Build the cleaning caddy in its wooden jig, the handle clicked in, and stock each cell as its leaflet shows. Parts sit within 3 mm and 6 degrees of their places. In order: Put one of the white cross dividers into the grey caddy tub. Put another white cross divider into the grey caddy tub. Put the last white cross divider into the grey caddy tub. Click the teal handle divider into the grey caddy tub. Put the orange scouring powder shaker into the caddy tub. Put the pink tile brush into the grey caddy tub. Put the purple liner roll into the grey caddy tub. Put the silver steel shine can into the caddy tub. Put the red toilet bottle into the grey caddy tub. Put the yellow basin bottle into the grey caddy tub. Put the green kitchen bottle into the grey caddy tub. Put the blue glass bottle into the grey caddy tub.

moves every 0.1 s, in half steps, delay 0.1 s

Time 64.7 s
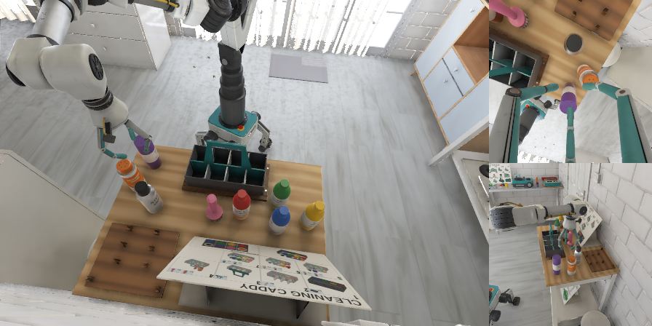C558 R418646351499599510404496528058t500465700i531517700m469518700e402568433

R437538474501526503500
R468530488
R488516497
hold
hold
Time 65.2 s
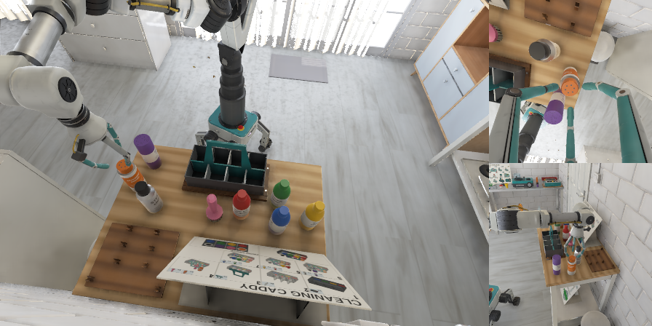C558 R410652347499599511408495539058t500465700i531517700m469518700e403571430

R501498503
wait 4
R504498502
hold
hold
R505516504
R506532507
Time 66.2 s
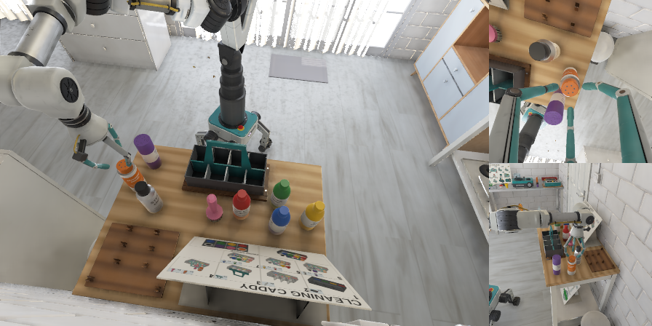C558 R410652347499599511408495539058t500465700i531517700m469518700e403571430

R504546506
R502548505t500503500i496499500m503499500
R501540503498500499500t500508500i492496500m507496500
R501530503t500512500i489494499m510494500
R501516503t500503499i495497498m504497499
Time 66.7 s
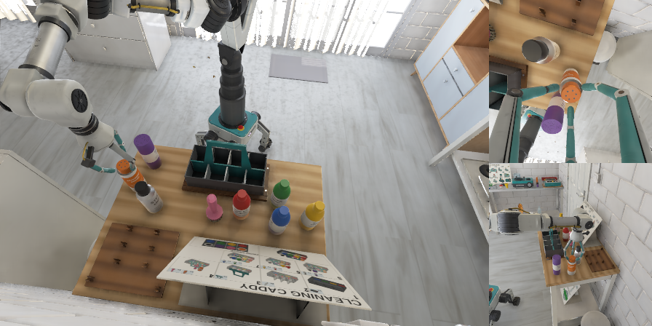C558 R411661348499599511408495539046t500471700i525515700m474515700e402574430

Rt500508498i488493497m511493497
Rt500515495i480488493m521488493
Rt500520494i475486491m526486491
Rm525486491
Ri475486491m525485491
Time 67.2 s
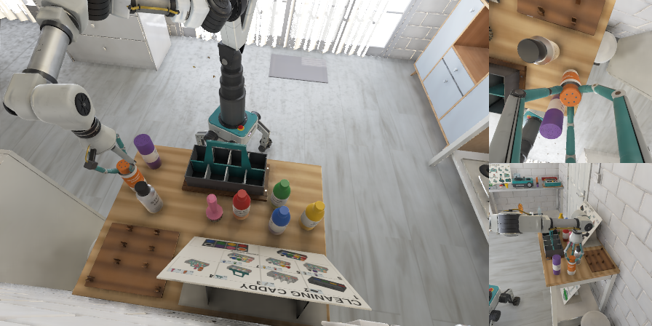C558 R411662347499599510408495539038t500476698i521513699m477514699e401575430

R503486503
R503466503i476485491
R514438504500502500500
R531406503500504500500
R556390502500506500500
R581388502500508500500
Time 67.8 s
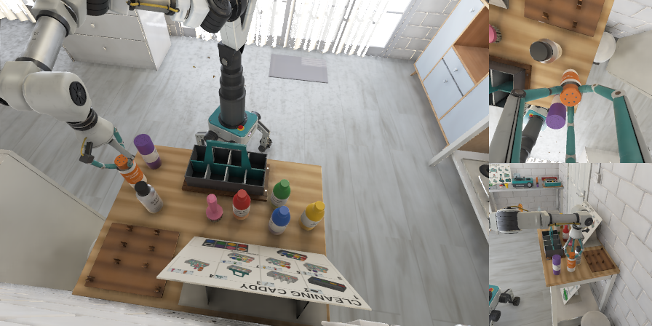C558 R415651347499599510409495540038t500476698i522512699m477514699e403570430

R598396503500508500500
R611406502500508500500
R617414503500506500500
R623422501500506500500
R624428502500508500500
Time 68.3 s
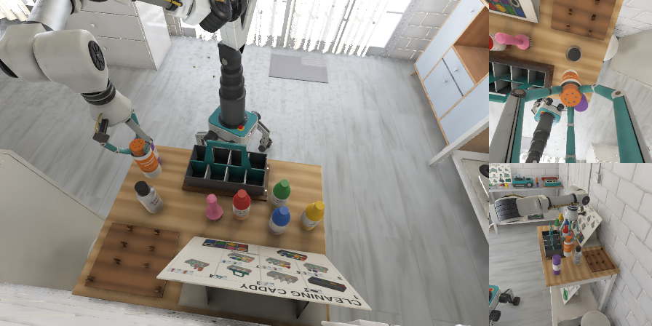C558 R436632347499599510411495545038t500476698i522512699m477514699e410561427

R625432500500508500500t500518495i475487491m524484490
R628434504500508500500
R631438503500506500500
R631440503500506500500
R631440503501506498500
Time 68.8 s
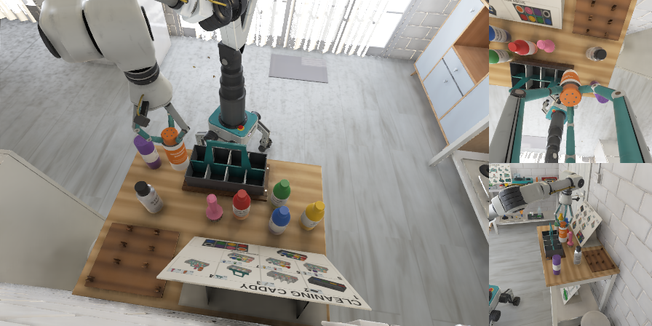C558 R462620347498599510413494549038t500476698i521513699m477513699e421554421

R629440502501508498500
R629440502499508497500
R628442504498508499500
R630442504498508499500
R630446504
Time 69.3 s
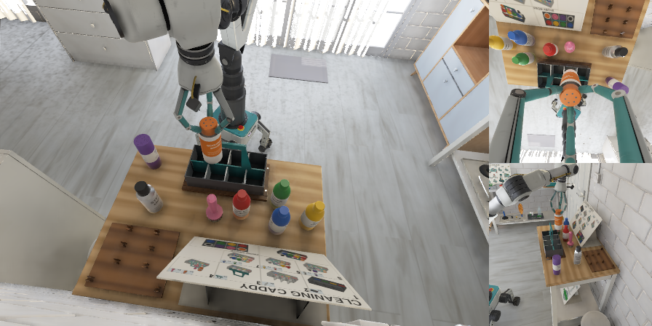C558 R488609346499599510416494554038t500476698i521513699m477513699e437548414

R630456504501506498500
R620484502501506498500
R604526504498508499500
R581570502498508499500
R556604503498508499500i476485491m525485490
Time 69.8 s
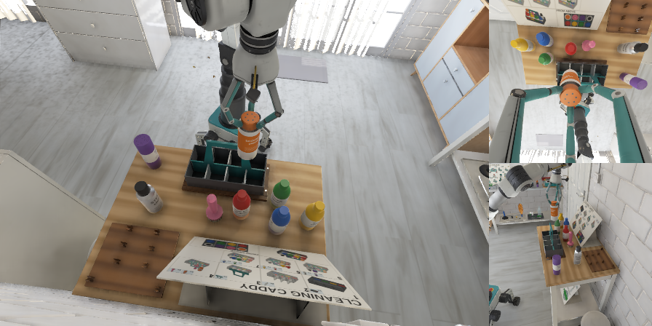C558 R511609346499600510419493558038t500476698i521513699m477513699e453544409

R534622502
R521630503499506497500
R509618504501506498500
R504596506
R500562504
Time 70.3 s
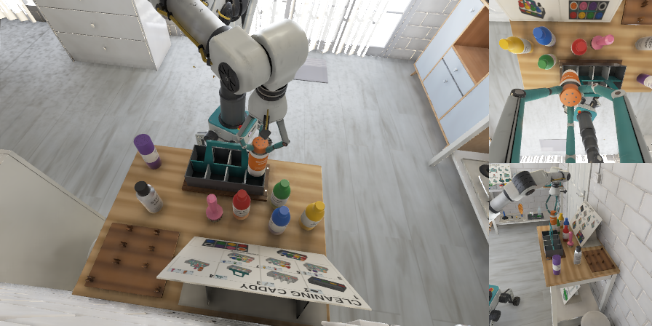C558 R516635346500599511421493561038t500475698i522512699m477513699e452552403

R500532504498502499500
R500510504
hold
hold
hold
hold
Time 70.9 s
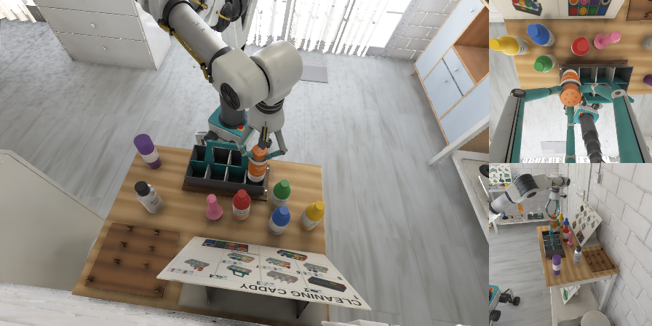C558 R516638346500600510422494562038t500475698i522512699m477513699e452553402

hold
R498494505
hold
R496494505i475487491m524484490
R498494505
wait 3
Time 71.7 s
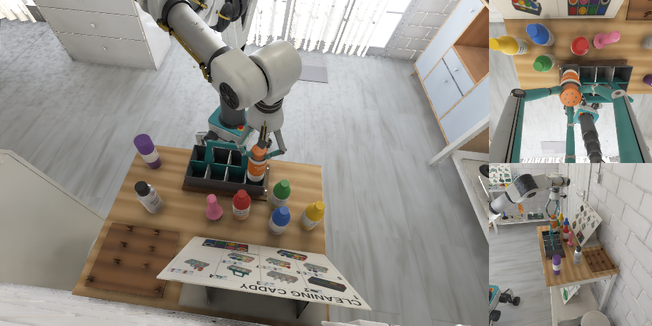C558 R516638347500600510422494562038t500476698i521513699m477513699e451553403

R498506505
R497518507498500499500
R497536507e497514492
R498550505
R498566504498500499500
R498576504
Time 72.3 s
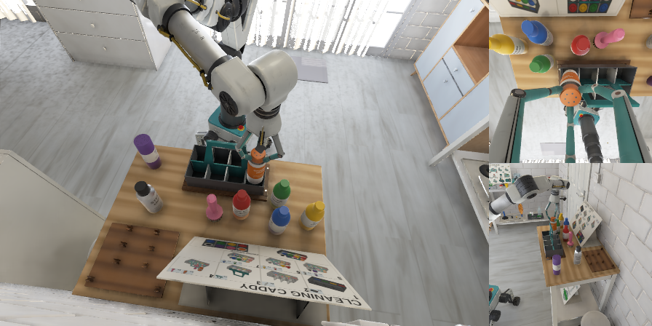C558 R515648347500600509422495562038t500476698i521513699m477513699e451555402

R498576504t500517495i476486491m525484490
R500566504
R500546504
R499526506
R498510504
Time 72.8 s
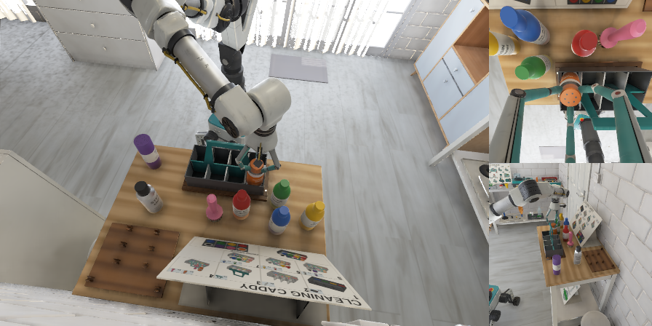C558 R516659347500600509422495562038t500475698i521512699m477513699e450560399

R498500504
hold
hold
R500498504
R501500503
R499502502
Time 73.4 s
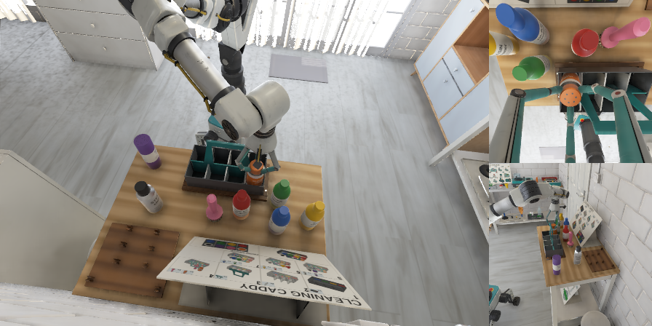C558 R516660347501600509422495562038t500475698i521512699m477513699e450560398

R499502502t500513497i482489494m519488493
R498502504t500504499i494496498m507496498
Rt500499500i500501500m499500500
Rt500499500i501501500m499501500
Rt500499500i501501500m499501500
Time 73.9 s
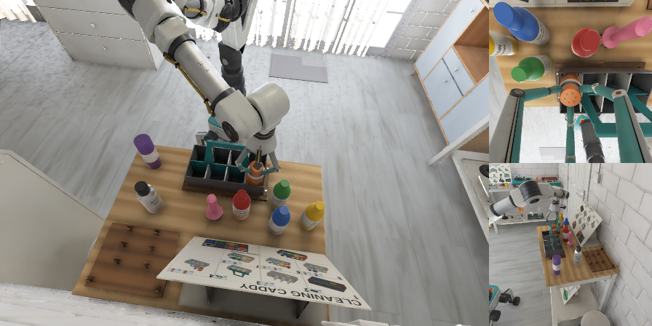C558 R516661347501600509422495562043t500473699i524514699m475514699e450561398

Rt500498500i501501500m498501500
Rt500497500i503502500m497501500
hold
Rt500498500i503502500
R498486504t500498500m499501500
R498464504
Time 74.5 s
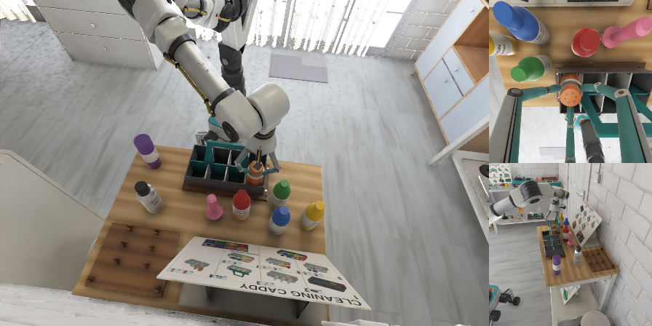C558 R516661347501600509422495562050t500469699i527516699m472516699e450561398

R488444492501502503500t500503501i497498501m504498501
R468432474503508508500t500503501
R440438453506514511500t500499500i500499500m501500500
R416454433509518515500t500506499i492495498m508496498
R400470421510522518500t500502500i499499500m501500500
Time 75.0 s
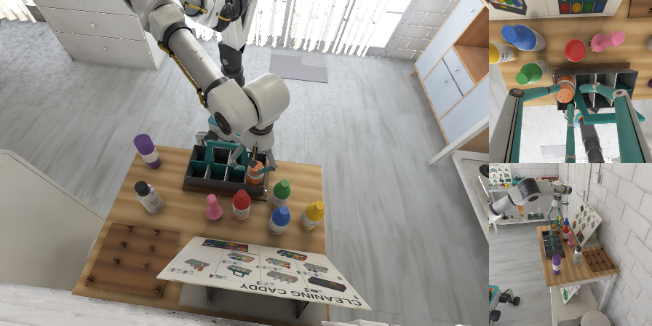C558 R508650341496599511426490566042t500472699i524513699m477514699e452558399

R392482413511522520500
R390492412511522520500
R393500416509520519500i501501500m499500500
R408512432506518516500
R436524453503512512500
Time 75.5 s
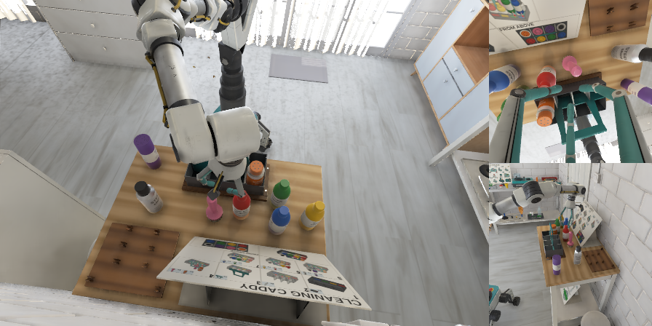C558 R486649324487597520438476575042t500473699i524514700m477514700e460567392

R464526477
R484518493500502504500
hold
R498500504
hold
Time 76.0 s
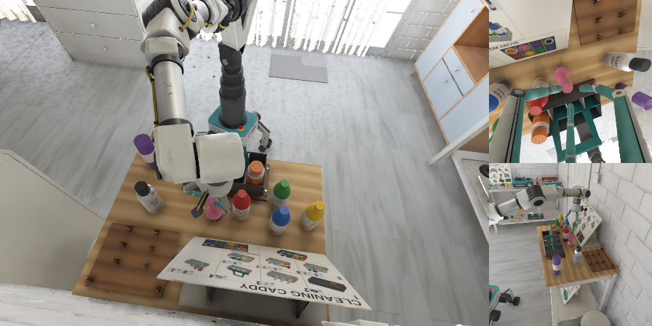C558 R482653320484596522442473576042t500473699i524514700m477513700e463571390

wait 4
R498496508
hold
hold
R499498506
R499498506
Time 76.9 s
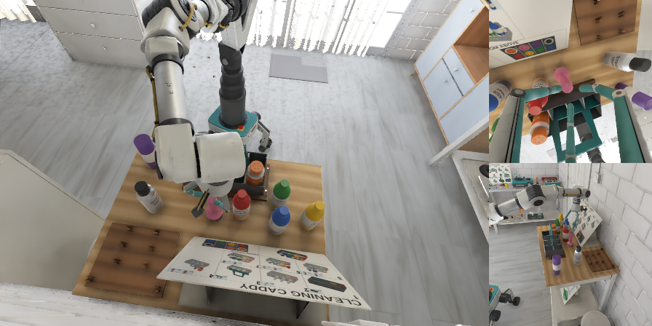C558 R482653320484596521441473576042t500473699i524514700m477513700e463571390

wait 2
R499514506500502500500
R499532506
R498548508
R498550505t500502500i497499500m503499500
R498540505t500508500i493496500m507496500
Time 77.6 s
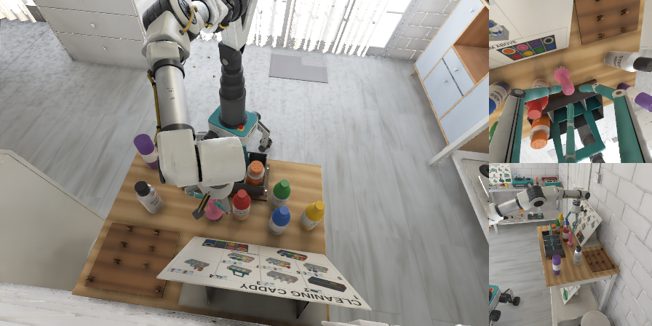C558 R482659320484596522442473577042t500473699i524514700m477513700e462573389

R498528505t500512500i490494500m510494500
R499516506t500502499i496498499m504498499
Rt500508497i489493496m511493496
Rt500515494i479488491m521488491
Rt500520493i474485489m525485489
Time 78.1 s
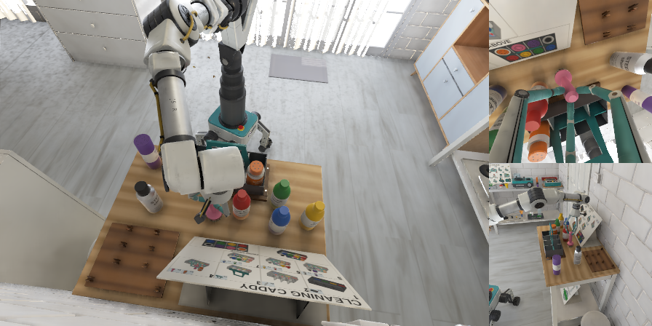C558 R482664320484596522442473577024t500482698i517510699m484509699e462574389

Rt500518494
hold
R498484505500504500500t500517495
R498462505500508500500
R500430509498518499500
R504398515498530499500
R510380527498542499500
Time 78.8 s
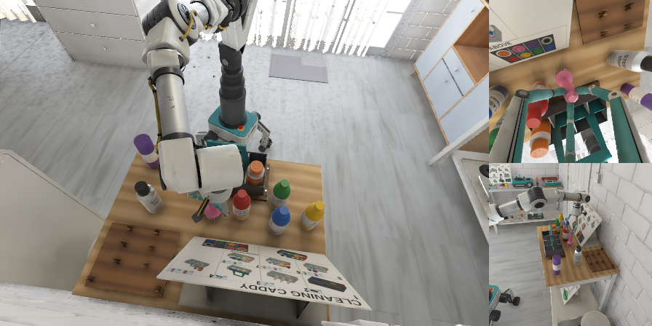C558 R482656321486596522448474581023t500483698i516510699m484509699e461571390

R517374539498548499500
R529380557499552502500
R538392575500552500500
R549412591500552500500
R555434602500552500500i476485490m525487490
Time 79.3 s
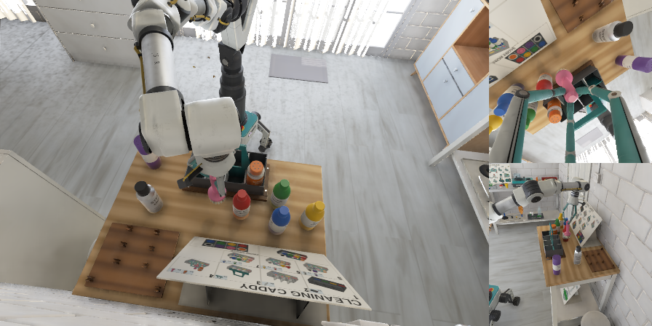C558 R488635329494597524476475594023t500483698i516510699m484509699e456559398

R555468602500552500500e458452544
R549510591500550500500e460470534
R535544567501542498500
R519562540501532498500
R509556519501520498500
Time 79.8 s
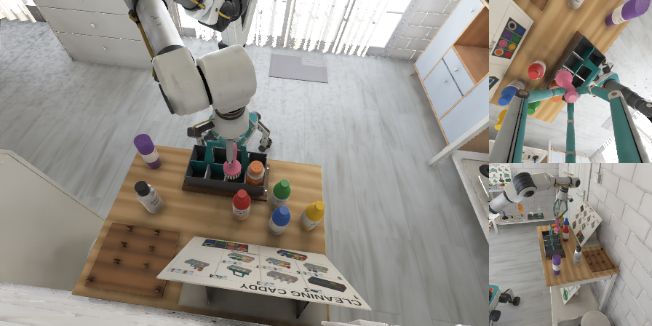C558 R498634346502597524508476597023t500483698i516509699m485509699e447552405

hold
R500514504
hold
hold
hold
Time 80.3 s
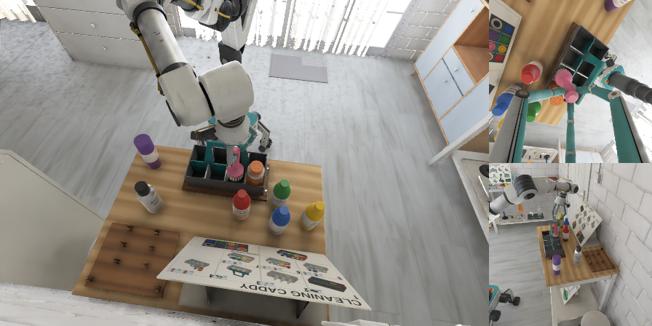C558 R499640347504597524514475596023t500483698i516509699m485509699e446553405

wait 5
R500506509
R500518513i474486489m524486489
R500536513
R499552511
R499568506
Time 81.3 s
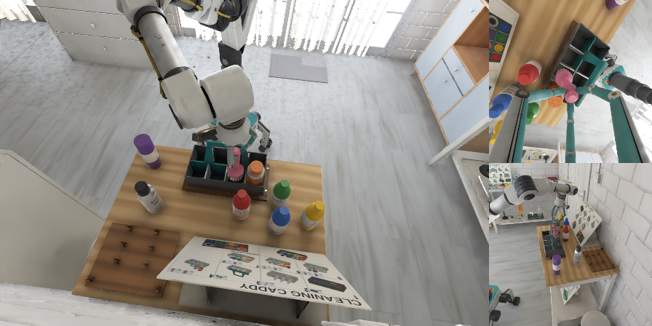C558 R499645349504597524514475596023t500483698i516509699m485509699e445554404

R499578506
R500576504
R499566506
R499548506
R499528506
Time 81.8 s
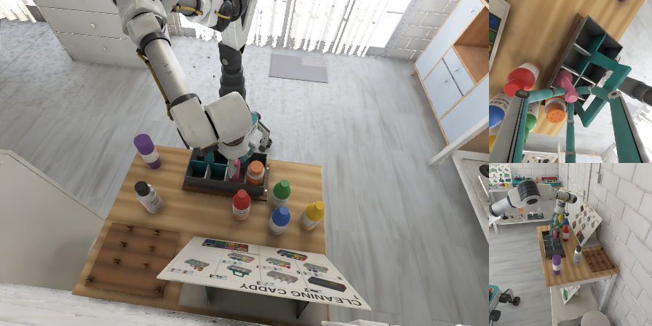C558 R499659349504597525514475596023t500483698i516509699m485509699e444560401

R498512504
hold
hold
hold
R498500504
R498502504499500502500
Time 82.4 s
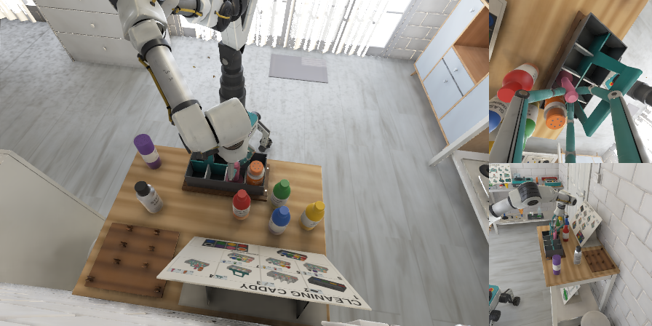C558 R499662349504597524514475596023t500483698i516509699m485509699e444561401

R498504504
Rt500513496i481489492m519490492
R501500503t500504499i493496498m507496498
R501500503t500499500i501500500m499500500
Rt500499500i501501500m499501500
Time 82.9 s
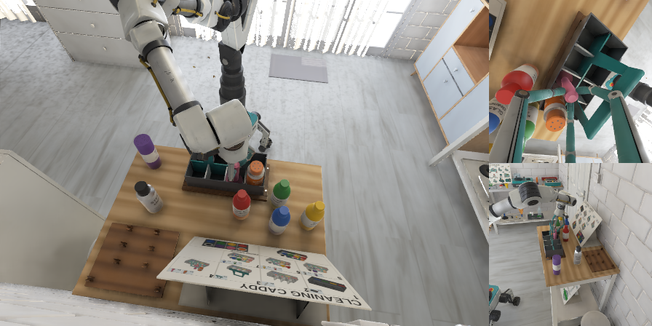C558 R499663349503597524514476596025t500481698i517510699m484509699e445561400

Rt500499500i501501500m499501500
R498500504t500498500i501501500m498501500
R498498504t500497500i501501500
Rt500499500
hold
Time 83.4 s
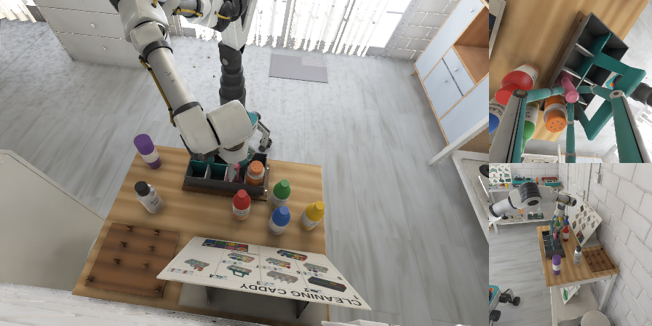C558 R499663349503597524514476596031t500478698i519512699m481511699e445561400

R498484504t500499500i501500500m498501500
R498464504t500498501i502501500
R486436502t500493501i506503500m494503500
R467414500t500488501i510505500m490506500
R435408499t500485500i513507500m487508500
R404418498501500498500t500489500
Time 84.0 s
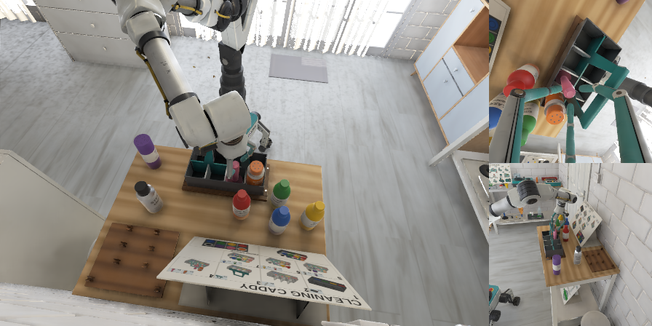C558 R496654349503597524514476596051t500468699i528516699m472516699e442557404

R378436501503500499500
R365454506
R360466513
R358474521
R359482530
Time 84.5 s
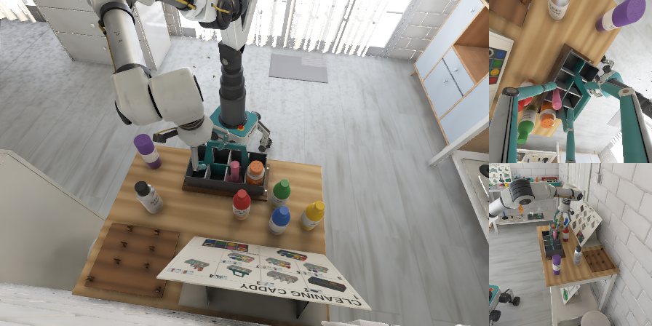C558 R472643349504597525514475596067t500460699i535520699m466520699e430554414

R360486537
R362490547502498501500
R363494554
R366500562
R372506569502500501500
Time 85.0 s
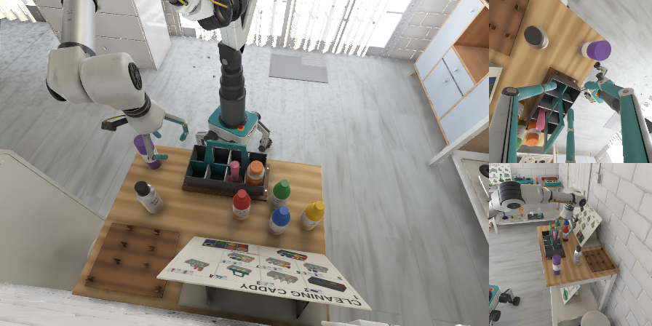C558 R441641358504597525513474596067t500460699i535520699m466520699e418551427

R379516572
R390532573
R413544561
R445554543
R472546522
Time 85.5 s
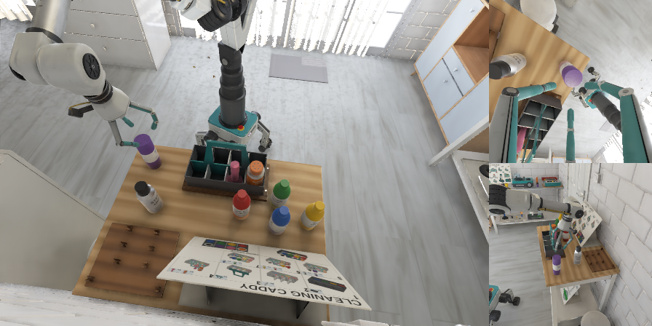C558 R422646370504597526514474596067t500460699i535520699m466520699e409552439

R491530509
R498514504
hold
hold
hold
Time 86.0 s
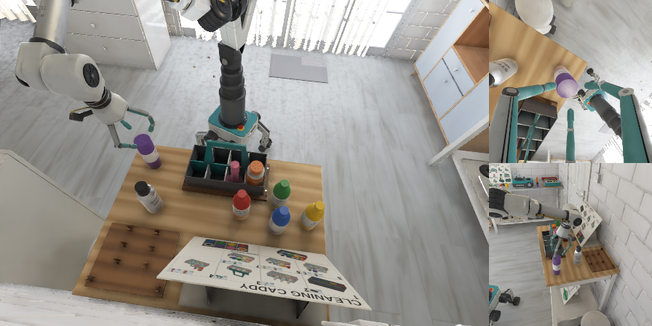C558 R419652371504596526514474595067t500460699i535520699m466520699e408553439

hold
R501496503
R502496501
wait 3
R503516503502500501500
R503534503
R503548503
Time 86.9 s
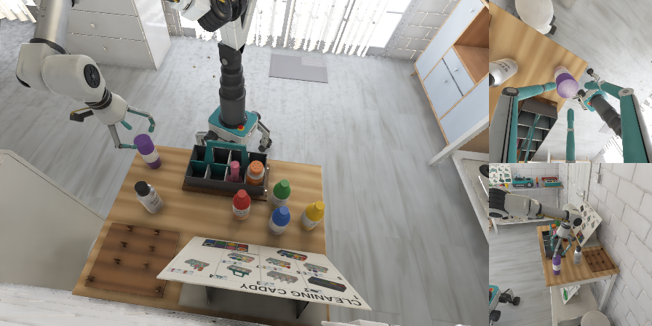C558 R420654371504596527514473595067t500460699i535520699m466520699e408554438

R501550503t500503500i498499500m502499500
R501540503t500508500i493496500m507496500
R500528504t500512500i490494500m510494500
R503516503t500502500i497498500m502498500
Rt500507498i490494497m510494497
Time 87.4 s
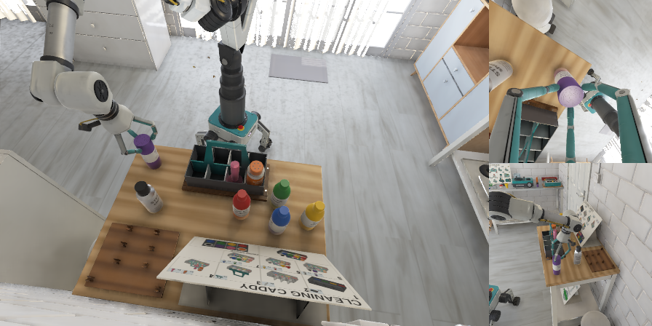C558 R420661371504596527514473595053t500468700i529517700m471517699e407557436

Rt500515496i480488494m521488494
Rt500521494i474485492m526486492
Rt500519495
hold
R501486503
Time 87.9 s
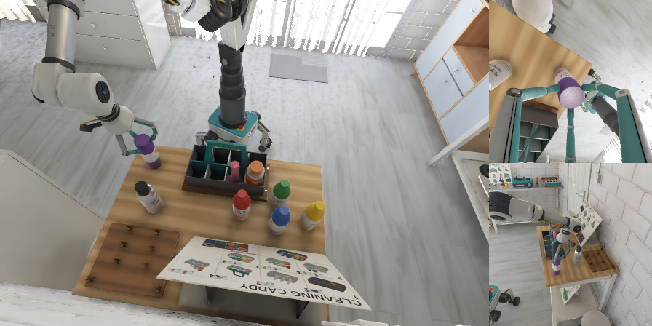C558 R420662371503596527514473595050t500470698i528516699m473516699e407557436

R502466501
R511440490
R527414475
R550406457
R571410440498500499500
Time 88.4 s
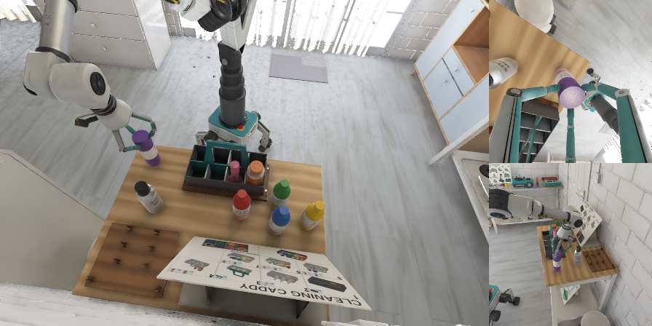C558 R424649367503596527514473595050t500470698i528516699m473516699e410553435

R591424432
R602436430
R613448435
R620456445
R626460454498500499500
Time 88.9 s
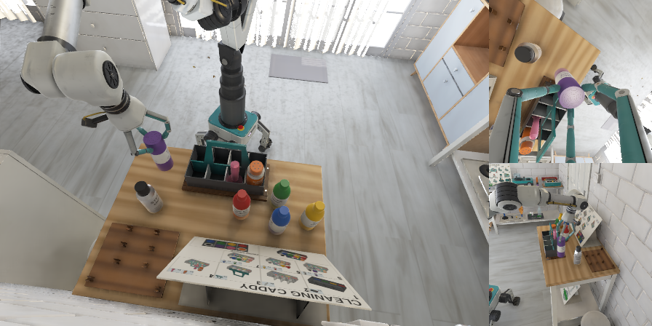C558 R443639354504596527514473595050t500470698i528516699m473516699e421552423

R630462465
R633464478
R636466487498500499500
R629476497
R618494506498500499500
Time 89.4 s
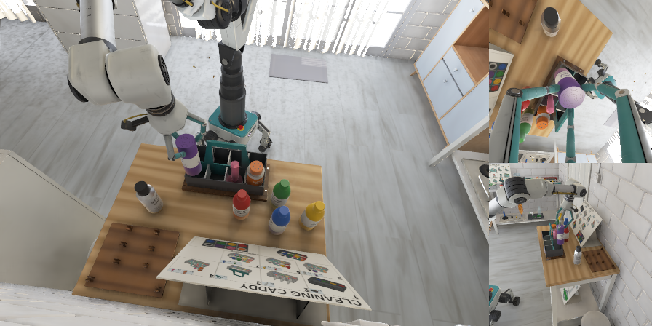C558 R469632349503597526513474596050t500470698i528516699m473516699e433550414

R593514509
R558534509
R528536506
R508526506
hold
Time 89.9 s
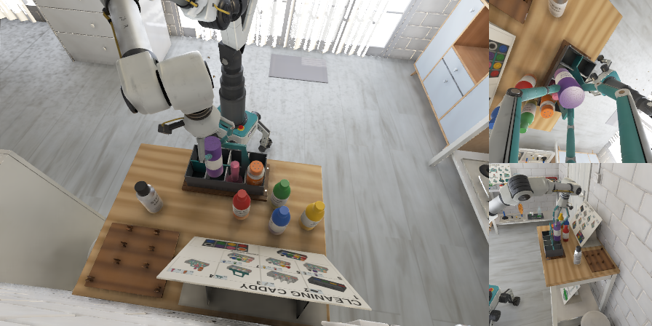C558 R482638349503597525513474596050t500470698i528516699m473516699e437551411

hold
hold
R498496504
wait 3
R498496504
R498496505t500517496i474485491m525487492
hold
hold
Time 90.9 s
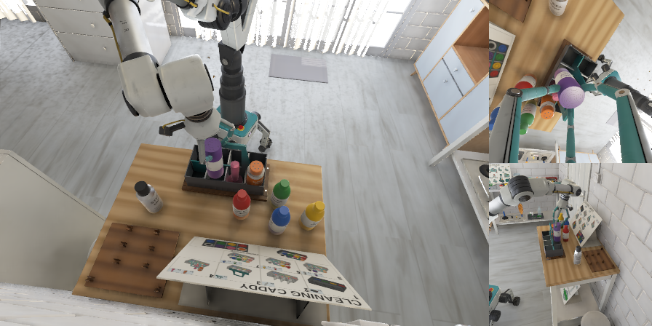C558 R482638350503597525513474596050t500470698i528516699m473516699e437551411

R498496504
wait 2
R500506509
R502518514
R502538514
R500552509
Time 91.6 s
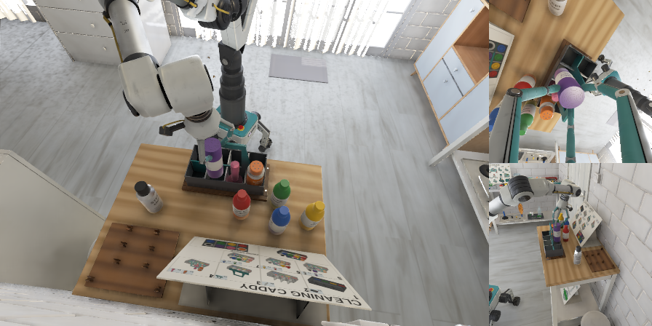C558 R482640351503597525513474596050t500470698i528516699m473516699e436552411

R499568506
R500578504
R499576506
R501566507
R499546506
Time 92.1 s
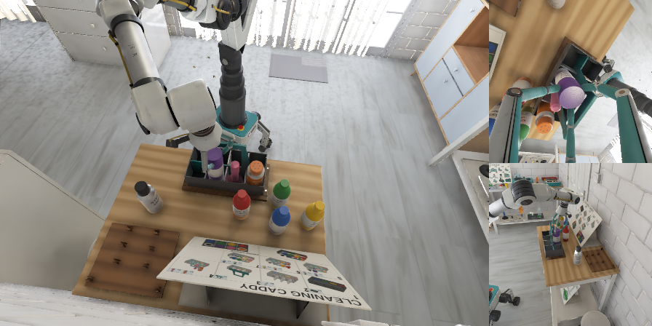C558 R482655351503597525513474596050t500470698i528516699m473516699e435557408

R500528504
hold
hold
Ri473486491m526487492
R498496504
